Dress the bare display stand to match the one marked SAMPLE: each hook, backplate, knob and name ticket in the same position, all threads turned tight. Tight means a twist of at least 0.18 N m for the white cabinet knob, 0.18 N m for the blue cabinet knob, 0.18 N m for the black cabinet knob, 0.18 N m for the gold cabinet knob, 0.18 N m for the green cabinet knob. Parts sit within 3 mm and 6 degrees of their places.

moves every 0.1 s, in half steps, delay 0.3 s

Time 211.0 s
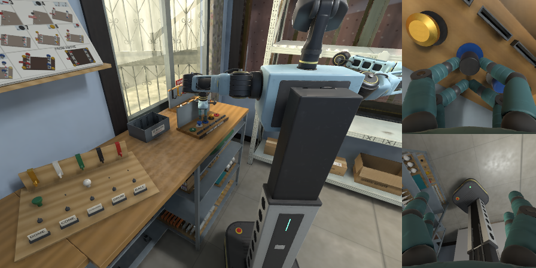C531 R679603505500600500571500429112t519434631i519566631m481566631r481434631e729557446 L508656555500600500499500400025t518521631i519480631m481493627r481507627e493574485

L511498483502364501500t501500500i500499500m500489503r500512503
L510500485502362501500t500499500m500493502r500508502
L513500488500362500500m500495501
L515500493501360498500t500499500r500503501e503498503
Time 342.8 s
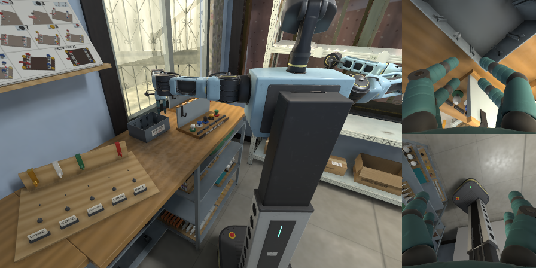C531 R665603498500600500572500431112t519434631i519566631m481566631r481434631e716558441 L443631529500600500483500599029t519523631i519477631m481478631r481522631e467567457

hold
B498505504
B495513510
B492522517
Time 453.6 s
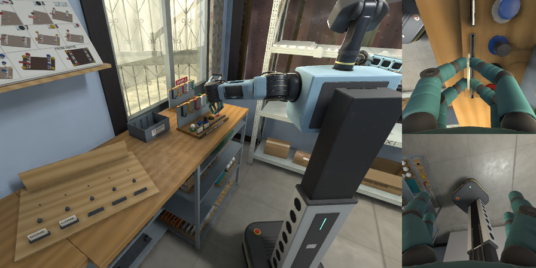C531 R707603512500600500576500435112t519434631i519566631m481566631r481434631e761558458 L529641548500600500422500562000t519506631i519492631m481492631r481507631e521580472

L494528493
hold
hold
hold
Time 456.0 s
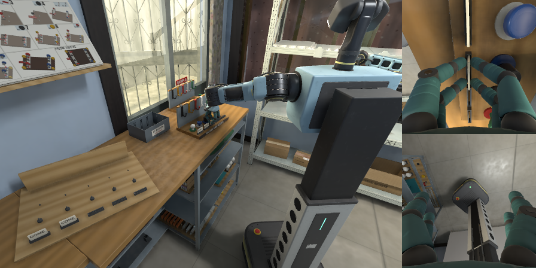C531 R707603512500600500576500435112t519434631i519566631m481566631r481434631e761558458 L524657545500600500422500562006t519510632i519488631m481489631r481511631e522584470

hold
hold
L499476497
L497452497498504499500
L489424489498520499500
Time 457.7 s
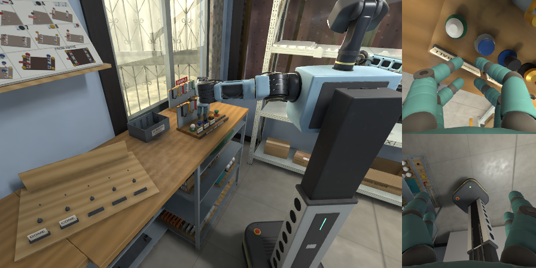C531 R707603512500600500576500435112t519434631i519566631m481566631r481434631e761558458 L507642531500600500515500599016t519516631i519484631m481485631r481516631e512575456

hold
B500504503
B499510509
B497518516
B496526523
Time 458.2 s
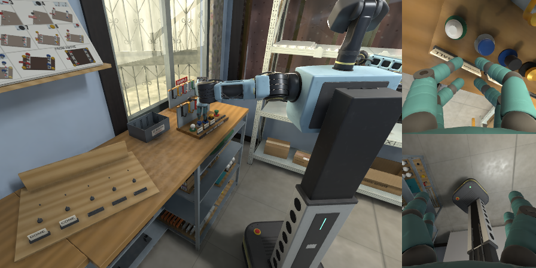C531 R707603512500600500576500436112t519434631i519566631m481566631r481434631e761558458 L507642531500600499517500599016t519516631i519484631m481485631r481516631e512575456

B496533529
B495539535
B494544540
B492549545
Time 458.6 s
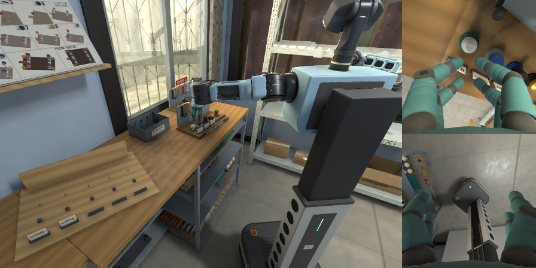C531 R697604514499600500579500439112t519434631i519566631m481566631r481434631e752558462 L496642524500600499512501599016t519516631i519484631m481485631r481516631e504575449

B491554549
B491558553
B491561555
B490563557
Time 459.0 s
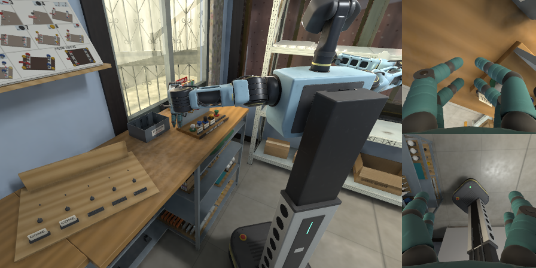C531 R666604516500600500586500449112t519434631i519566631m481566631r481434631e728558472 L465642503500600499500501600016t519516631i519484631m481485631r481516631e483575429

B489564558
B489564559
B489564558
B490563557
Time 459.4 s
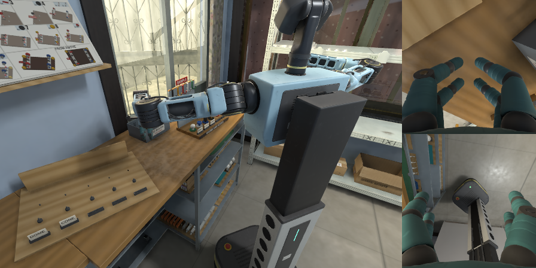C531 R624603513500600500593500464112t519434631i519566631m481566631r481434631e693558480 L428642466501600500484501599016t519516631i519484631m481485631r481516631e458575397

B490560555
B491557552
B492553548
L506496500 B493549544
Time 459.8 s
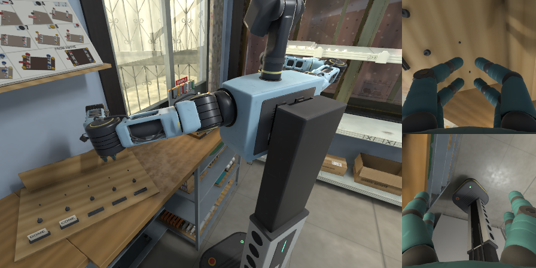C531 R580603502500600500598500481112t519434631i519566631m481566631r481434631e654558481 L396642421501600500467500594016t519516631i519484631m481485631r481516631e438575358

B494543539
B495537534
B496531528
B497524521
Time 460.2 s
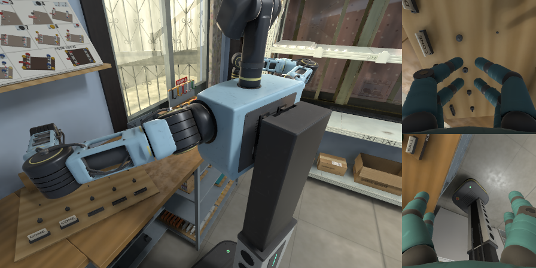C531 R545603487500600500600500496112t519434631i519566631m481566631r481434631e622558478 L375642380501600500453500588016t519516631i519484631m481485631r481516631e426575324

B498517515
B499509508
hold
hold
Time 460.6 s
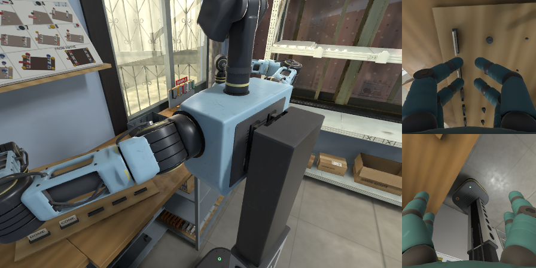C531 R526603476500600500600500504112t519434631i519566631m481566631r481434631e603558473 L366642354501600500445500584016t519516631i519484631m481485631r481516631e421575303

L505518493
L503544480500498500500
L502572473500496500500
L503584475501496503500
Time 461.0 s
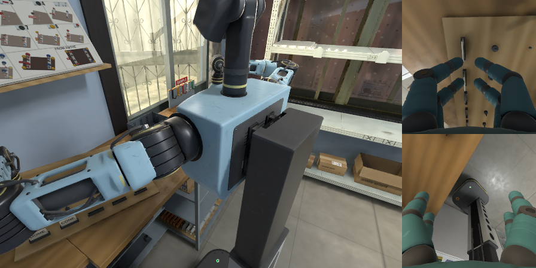C531 R524603474500600500600500506112t519434631i519566631m481566631r481434631e600558472 L365642350501600500444500583016t519516631i519484631m481485631r481516631e421575300

L504576484
L505556491499498502500
L503530497
hold
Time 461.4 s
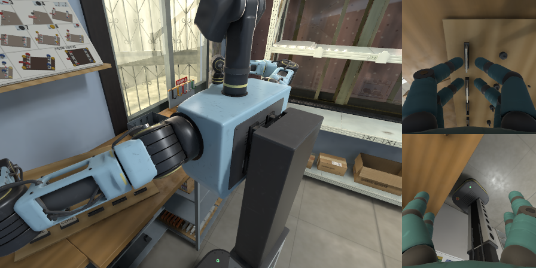C531 R524603474500600500600500506112t519434631i519566631m481566631r481434631e600558473 L365653347501600500443500582016t519516631i519484631m481485631r481516631e421577300

hold
hold
hold
hold
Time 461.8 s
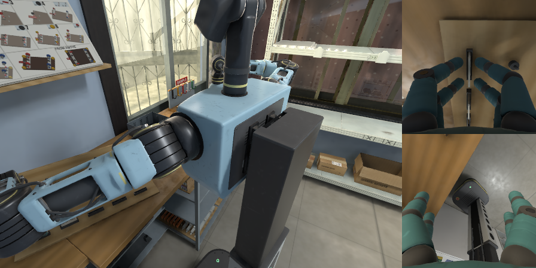C531 R524603474500600500600500506112t519434631i519566631m481566631r481434631e600558473 L365661346500600499442501581016t519516631i519484631m481485631r481516631e422580301

hold
hold
L501498498
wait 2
L503498499
hold
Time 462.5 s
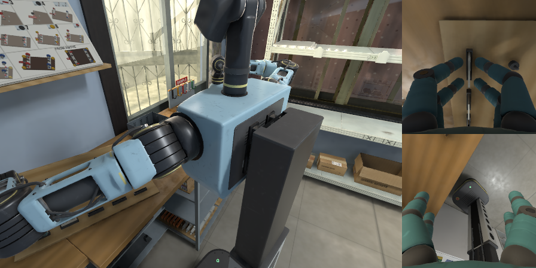C531 R524603474500600500600500506112t519434631i519566631m481566631r481434631e600558473 L365661346500600499442500582016t519516631i519484631m481485631r481516631e422580301

Lt500495500i500506500m500505500r500495500
hold
Lt500495500r500495500
Lt500495500i500506500m500505500r500495500
Lt500495500i500506500m500505500r500495500
Lt500495500i500506500m500505500r500495500
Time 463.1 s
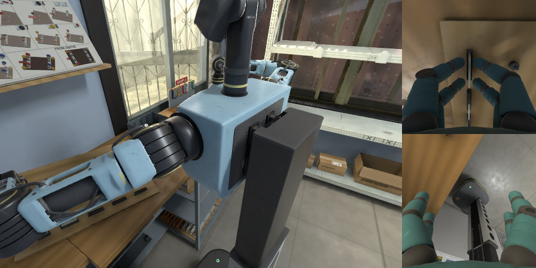C531 R524603474500600500600500506112t519434631i519566631m481566631r481434631e600558473 L365660346500600500442500582009t519512631i519487631m481488631r481513631e422580301

L503488499t500499500i500502500m500503500r500497500
L503472499t500496498i500506497m500505498r500495498
L502446501t500493496i500512494m500510495r500490495
L504418501500496500500t500491495i500514492m500513493r500487493
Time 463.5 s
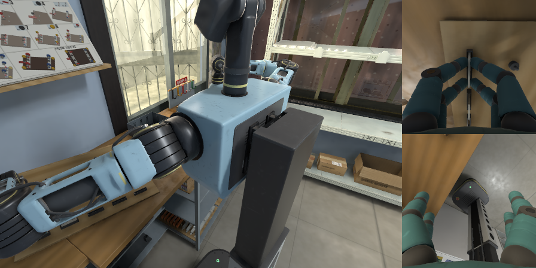C531 R524603474500600500600500506112t519434631i519566631m481566631r481434631e600558473 L365660346500600500442500582000t519508632i519492632m481492631r481509632e422580301

L512404519500476500500
L527410548500444500500
L539428577501414498500i500513494
L546448594501396498500t500492497
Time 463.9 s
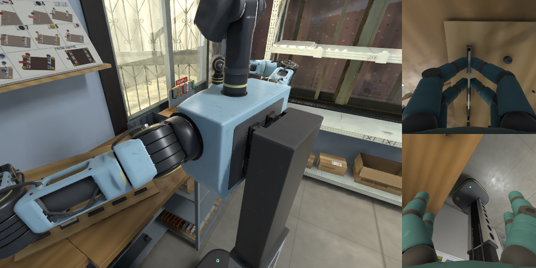C531 R524603474500600500600500506112t519434631i519566631m481566631r481434631e600558473 L365652346500600500442500581000t519507631i519493631m481493631r481507631e422577298

L549460602501388498500
L549466602501386498500
L547470590501396498500
L538474574500414500500
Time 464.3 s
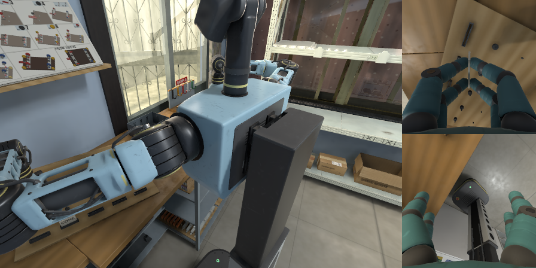C531 R524603474500600500600500506112t519434631i519566631m481566631r481434631e600558473 L371638358500600500412500548000t519507630i519493631m481493631r481507631e421575300

L527482548500442500500
L514490525502470501500
hold
hold
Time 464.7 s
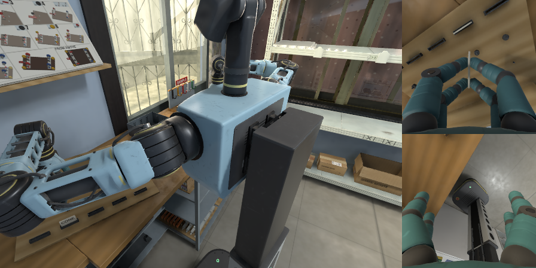C531 R524603474500600500600500506112t519434631i519566631m481566631r481434631e600558473 L379633374500600500401500485000t519507631i519493631m481493631r481507631e418577309

L501500498
hold
B500499498
B501494491
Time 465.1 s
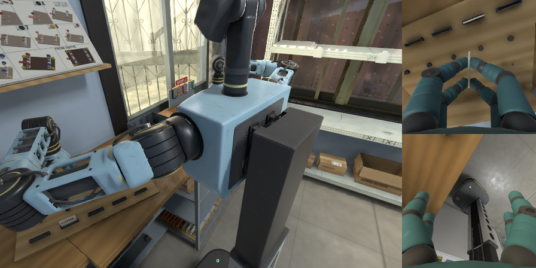C531 R524603474500600500600500506112t519434631i519566631m481566631r481434631e600558473 L380632378500600500404500472000t519507631i519493631m481493631r481507631e417578310

B503486481
B505477471
B506470461
B507463452
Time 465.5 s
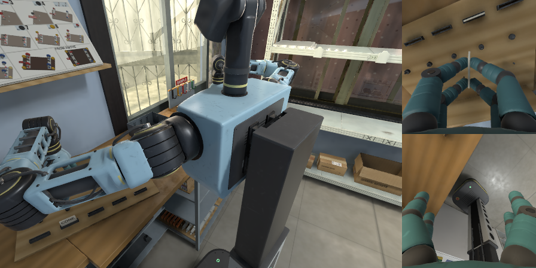C531 R525603475500600500600500505112t519434631i519566631m481566631r481434631e602558473 L380632380500600501404500473000t519507631i519493631m481493631r481507631e418578313

B508457444
B509452438
B509448432
B509444427
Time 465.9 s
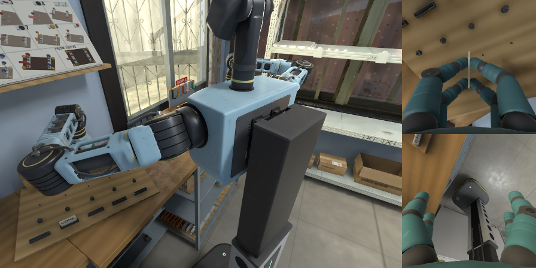C531 R545603486500600500600500493112t519434631i519566631m481566631r481434631e621558475 L391632408500600500401500484000t519507631i519493631m481493631r481507631e420578337

B509441423
B510439421
B510439420
B509439420
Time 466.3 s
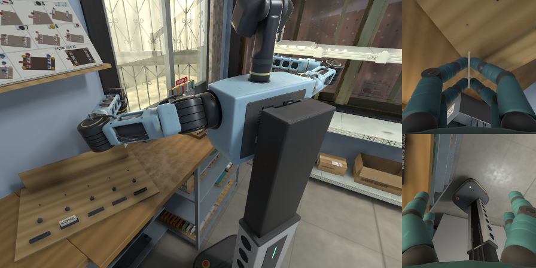C531 R584603500500600500596500473112t519434631i519566631m481566631r481434631e656558473 L417632455500600500400500505000t519507631i519493631m481493631r481507631e431578379

B509441422
B509443426
B509447430
B508451436
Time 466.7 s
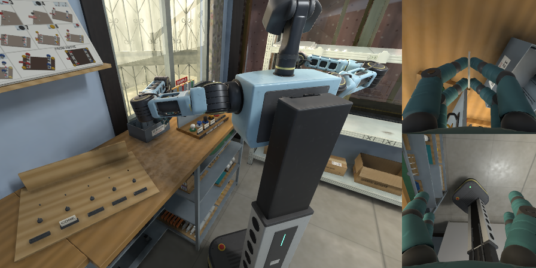C531 R633604506500600500587500451112t519434631i519566631m481566631r481434631e696558462 L460632502500600500404500528000t519507631i519493631m481493631r481507631e455578425

B508456443
B507462451
B506469459
B505476468
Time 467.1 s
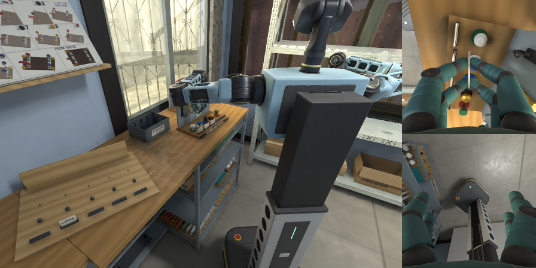C531 R676604500499600500575500433112t519434631i519566631m481566631r481434631e729558445 L506632534500600500412500548000t519507631i519493631m481493631r481507631e485578459

B504484478
B502492488
hold
hold
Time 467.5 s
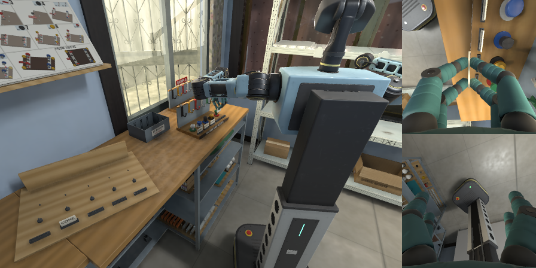C531 R701604493499600500565500424112t519434631i519566631m481566631r481434631e746558431 L537632548500600500419499559000t519507631i519493631m481493631r481507631e506578477

hold
hold
hold
L496516511
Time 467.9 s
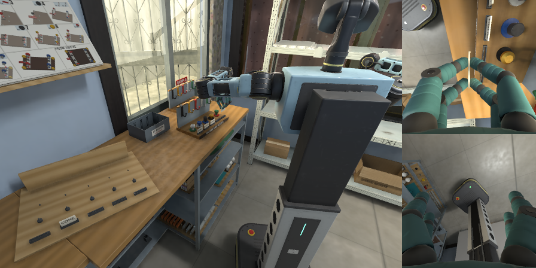C531 R704603491500600500564500423112t519434631i519566631m481566631r481434631e748558429 L541632550500600500421500561000t519507631i519493631m481493631r481507631e509578480

L485536524
L473562539
L469578548
L474580540
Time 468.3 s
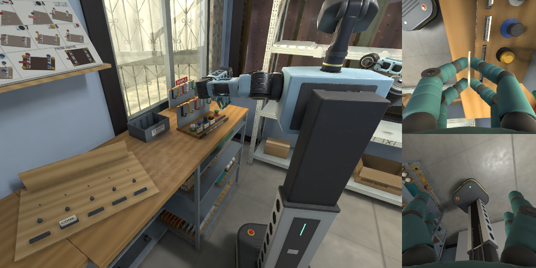C531 R705603491500600500564500423112t519434631i519566631m481566631r481434631e748558429 L541633551500600500421500561000t519507631i519493631m481493631r481507631e510578480

L485568524
L495542509
L497518501
hold
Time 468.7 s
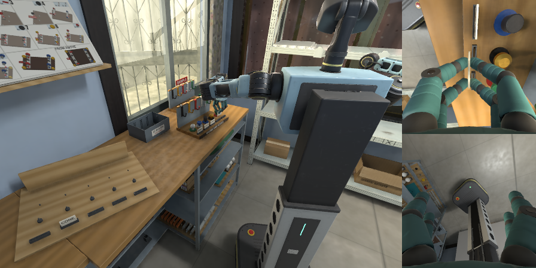C531 R704603492500600500564500423112t519434631i519566631m481566631r481434631e748558429 L536645558501600500421501561000t519507631i519493631m481493631r481507631e515583485

L499500497
hold
hold
hold
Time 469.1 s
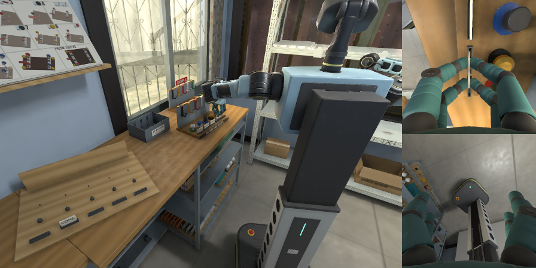C531 R704603491500600500564500423112t519434631i519566631m481566631r481434631e748558429 L536651560500600500421500561000t519507631i519493631m481493631r481507631e517584486

L501498498
hold
L503500499
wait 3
L497504497497502501500
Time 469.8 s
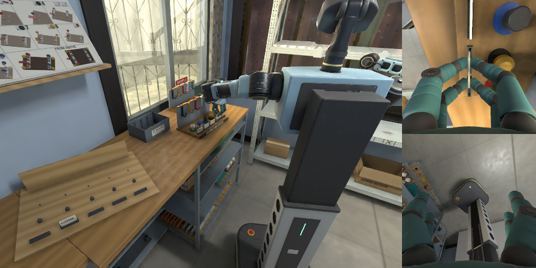C531 R704603491500600500564500423112t519434631i519566631m481566631r481434631e748558429 L536651560500600501421500561000t519507631i519493631m481493631r481507631e517585486

L495510496
L495514496
L497516497
L499518497
L501518498
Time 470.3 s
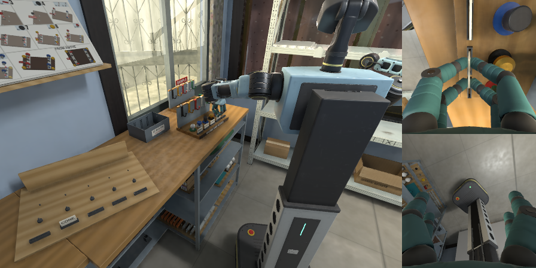C531 R704603491500600500564500423112t519434631i519566631m481566631r481434631e748558429 L535652560500600499421500561000t519507631i519493631m481493631r481507631e518585486

hold
L499504497
hold
hold
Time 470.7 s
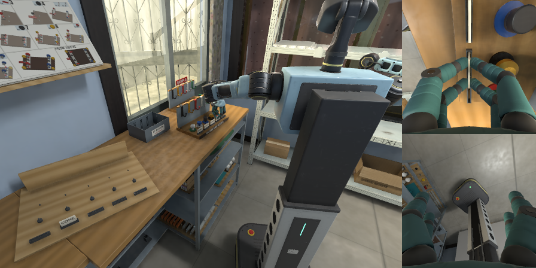C531 R704603491500600500564500423112t519434631i519566631m481566631r481434631e748558429 L535655560500600499421500561000t519507631i519493631m481493631r481507631e519586487

hold
Lt500495498i500510496m500509496r500491496
Lt500498500i500503499m500503499r500497499
Lt500501500i500499500m500499500r500501500
Lt500503500i500497500m500497500r500503500
Lt500505500i500495500m500495500r500505500
Lt500508500i500492500m500492500r500508500
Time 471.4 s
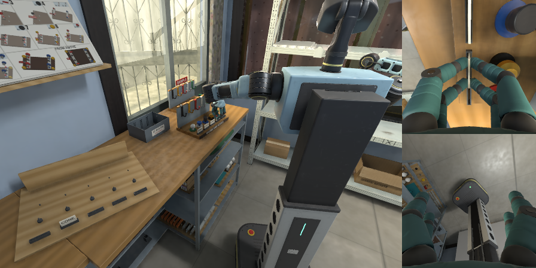C531 R704603491500600500564500423112t519434631i519566631m481566631r481434631e748558429 L535656560500600499421500561000t519508631i519492631m481493631r481508631e519586486

Lt500505500i500494500m500494500r500506500
Lm500497500r500503500
Lm500499500
hold
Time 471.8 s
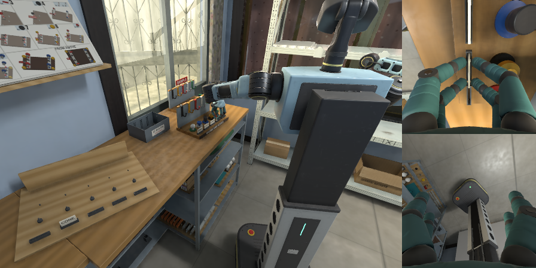C531 R704603491500600500564500423112t519434631i519566631m481566631r481434631e748558429 L535656560500600499421500561009t519513631i519488632m481488631r481512631e519586486

hold
L501478496i500501500
L500456496500502500500
L492430488501514498500
L485420477501532498500
L471438457500560500500
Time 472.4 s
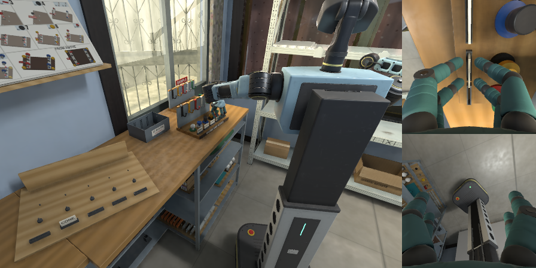C531 R704603491500600500564500423112t519434631i519566631m481566631r481434631e748558429 L535655560500600499421500561015t519515631i519484632m481485631r481516631e519586486

L458466441500584500500
L451490430500600500500
L450498430498604499500
L450502430498604499500
